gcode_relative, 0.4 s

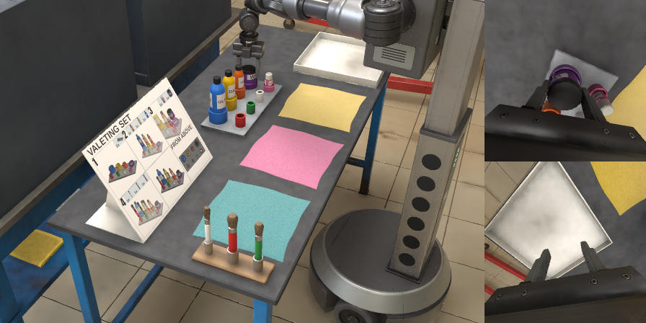R 393 -332 192, 0 0 -100, 35 94 0, 59. L 621 7 78, 0 0 -100, -96 -29 0, 57. Base. Camera -335 1678 1110, 40 -69 -60, -86 -51 0

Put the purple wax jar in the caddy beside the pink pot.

T2 G91 G1 X-0.1 Y-0.2 Z-9.1 A0.0 B0.0 C0.0 S52.4
